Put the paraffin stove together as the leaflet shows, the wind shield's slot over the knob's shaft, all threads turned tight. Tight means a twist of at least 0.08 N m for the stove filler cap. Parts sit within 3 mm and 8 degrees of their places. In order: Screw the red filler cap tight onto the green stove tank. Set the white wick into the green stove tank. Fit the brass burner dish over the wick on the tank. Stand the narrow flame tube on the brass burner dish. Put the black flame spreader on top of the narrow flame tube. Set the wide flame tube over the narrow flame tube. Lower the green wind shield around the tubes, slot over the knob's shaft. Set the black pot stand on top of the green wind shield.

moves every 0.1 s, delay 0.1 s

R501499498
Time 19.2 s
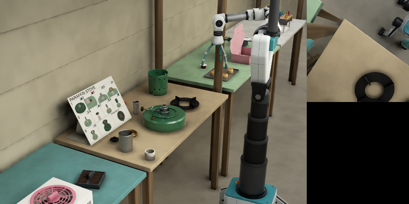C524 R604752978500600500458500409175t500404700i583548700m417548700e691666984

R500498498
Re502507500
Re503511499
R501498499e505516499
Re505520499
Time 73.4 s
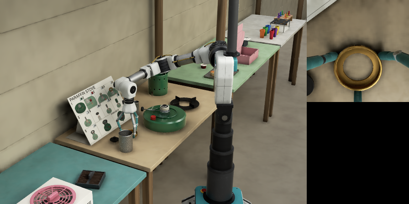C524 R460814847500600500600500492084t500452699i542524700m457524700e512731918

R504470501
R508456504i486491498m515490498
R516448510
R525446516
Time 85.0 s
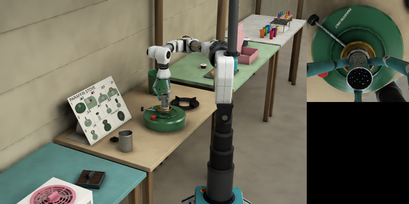C524 R512775885502600500600498492043t500474699i524515699m475515700e550711963

hold
R501487498e503492504
R500475498
R496459495500501501500
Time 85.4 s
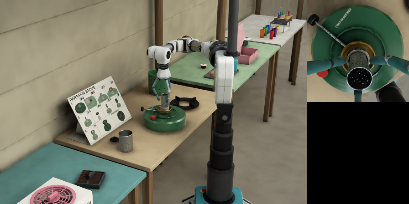C524 R512775885502600500600498492050t500469699i527516699m473516700e550711963

R489452489500502500500t500502500i498498500m503498500
R474461477500503500500t500508500i493496500m507495500
R460477466500504500500t500507500i494496500m506496500
R450496458501505500500t500504499i494496498m506496498
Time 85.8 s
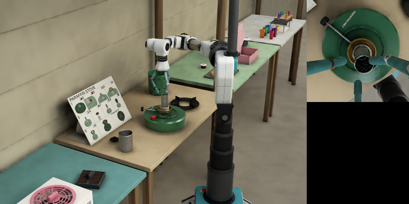C524 R508761882502600499600498490044t500472699i525514699m475514700e543706960

R446507456501505501500t500501500i499499500m502499500
R447514456501505501500t500504500i496498500m504498500
R448518457500505501500t500503501i498499501
R449521458500505501500t500504500i497499500e467506461
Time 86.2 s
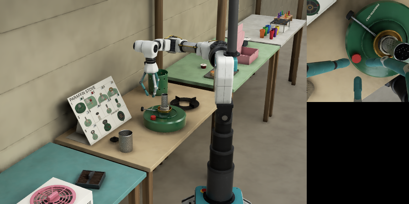C524 R491761868502600500599498485032t500477699i520511699m481511699e526708946

R449524459500505502500t500503499i495497499m505497499
R449526459500505502500t500501500i499500500m501500500
R450527459500505502500t500503499i496498499m504498499
R450529460500505502500t500499501i502501501m498501501
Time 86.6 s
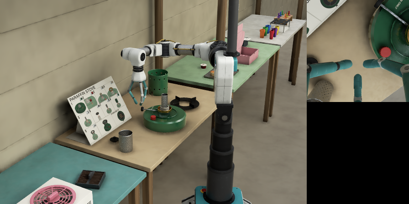C524 R473769855502600500598498479022t500481699i515509699m485508699e514710931

R451531460500505502500
R452533461499505502500
R453535461499504502500
R455537464500504502500
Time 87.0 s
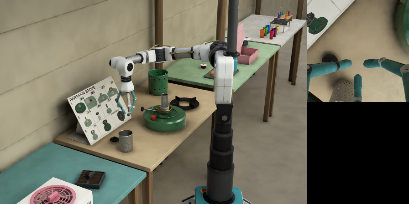C524 R456780841502600500596498473025t500480700i516510700m484509700e505714914

R459539467500504502500
R467538473500504502500
R477535481500504502500
R487529489
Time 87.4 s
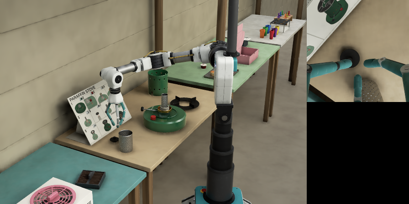C524 R441793830501600500595499469026t500480700i517510700m484509700e501718896

R495523495
R499514498
hold
hold
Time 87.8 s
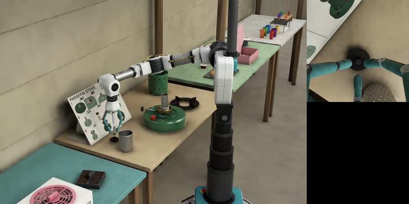C524 R438801828501600500594500467026t500480700i517510700m484509700e501721890

hold
R501509500
R501518501t500503500i497498500m503498500
R502524501t500505500i496497500m505497500
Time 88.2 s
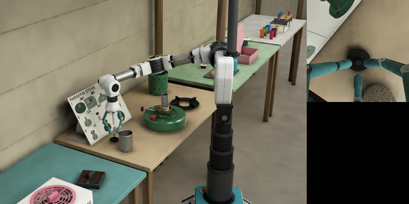C524 R437802828500600500594500467026t500480700i517510700m484509700e501722890

R501520500t500505500i495497500
R501512499t500505500i495497500m505497500
Rt500505500i495498500m505497500
Rt500505500i499500500m505497500
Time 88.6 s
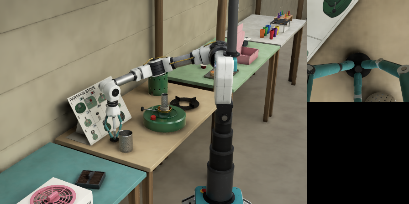C524 R437810828500600500594500467015t500486700i512507700m488507700e502725889

R501500499t500503499i495498498m504498498
Rt500507497i490494496m510495496
Rt500509496i486492494m513493494
R502494500t500507497i489493496m511494496
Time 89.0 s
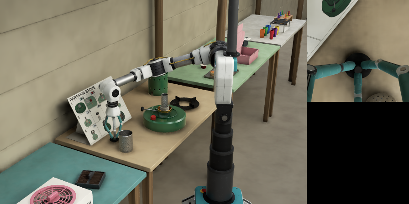C524 R437810828500600500594500467011t500488699i511506700m490506700e502725889

R503483500
R509470505m511494496
R519458512t500508497m511494495
R529452521i488493495m512493495
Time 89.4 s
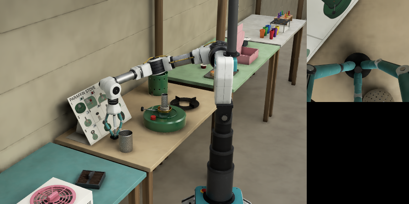C524 R439805829500600500594500467011t500488699i511506700m490506700e501723891

R537451527t500509497i486492494m513492494
R542453531t500510497i485492494m514492494
R544455532
R546457533
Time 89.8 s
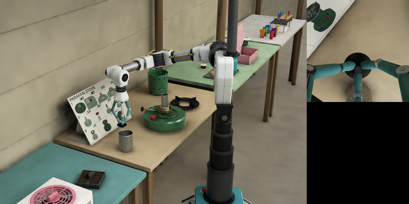C524 R451789838499600500594501467010t500488699i511506699m490506699e504718908

R547459533
R547460534
R548461535
R548462535
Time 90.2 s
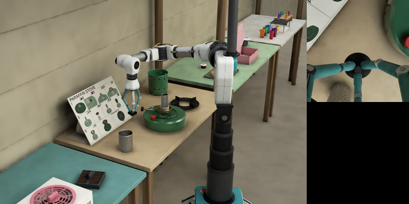C524 R466775849499600500594501467010t500488699i511506699m490506699e510713924

R549462535
R550464535
R550466536500500499500e533481542
R551468537e537476542
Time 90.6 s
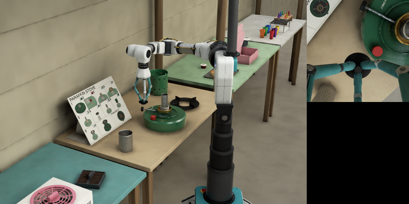C524 R483763862499600500594501467010t500488699i511506699m490506699e519708939

R552470537e541477542
R552474537
R551481536
R545490532
